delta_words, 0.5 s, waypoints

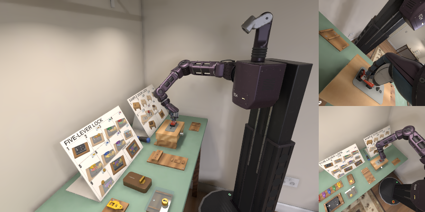R 87 520 1072, 0 100 -6, 93 -2 -36, 0, tips 13 31 104, 19 39 104, 5 40 103, -8 35 51, -18 34 46. Base. Camera 652, -1 37 93, 100 2 0

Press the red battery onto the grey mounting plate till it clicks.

R right 2 down 5 away 2 tipaway 0t503508498i500501501m500500501r500500500l500500500 B500500500
